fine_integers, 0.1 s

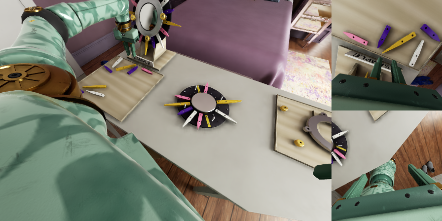R 383 -155 256, 0 0 -100, 0 -100 0, 110. L 466 641 77, -1 -1 -100, -45 89 0, 24. Base. Head 48 57. Camera 192 52 455, 36 40 -84, 74 -67 0
38338,-15495,25585,31414,10,-24,11000,46646,64053,7659,7207,-30480,67,2431,0,0,0,8354,9958

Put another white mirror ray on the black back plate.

38340,-15499,25582,31409,8,-19,11000,44434,69470,6695,7089,-30575,-10,2431,-5,-4,0,8348,9957
